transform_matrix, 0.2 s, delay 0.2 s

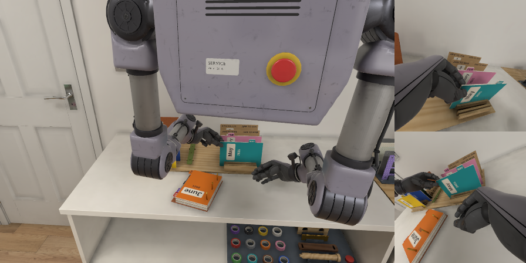R 352 -32 82, -19 86 -47, 98 13 -15, 4, tips 15 37 125, 21 57 125, 5 57 125, -12 57 122, -30 58 110. L 490 129 126, 14 -81 -57, -99 -17 -1, 9, tips 15 -35 124, 22 -59 125, 5 -59 125, -11 -40 66, -27 -38 59. Base. Camera -479 -27 690, 86 23 -46, 25 -97 -2
right matrix: 0.062 0.980 -0.189 0.352 0.491 0.135 0.861 -0.032 0.869 -0.146 -0.473 0.082; gripper: 0.004; thumb: 0.015 0.037 0.125; index: 0.021 0.057 0.125; middle: 0.005 0.057 0.125; ring: -0.012 0.057 0.122; little: -0.030 0.058 0.110
left matrix: 0.084 -0.986 0.145 0.490 -0.567 -0.167 -0.807 0.129 0.820 -0.014 -0.573 0.126; gripper: 0.009; thumb: 0.015 -0.035 0.124; index: 0.022 -0.059 0.125; middle: 0.005 -0.059 0.125; ring: -0.011 -0.040 0.066; little: -0.027 -0.038 0.059
base: 0.000 0.000 0.000

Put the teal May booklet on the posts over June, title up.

right matrix: 0.062 0.980 -0.189 0.352 0.490 0.135 0.861 -0.031 0.869 -0.146 -0.472 0.082; middle: 0.005 0.056 0.125; little: -0.031 0.058 0.110
left matrix: 0.085 -0.986 0.143 0.491 -0.567 -0.166 -0.807 0.123 0.819 -0.013 -0.573 0.125; index: 0.021 -0.059 0.125; middle: 0.005 -0.058 0.125; little: -0.028 -0.037 0.059
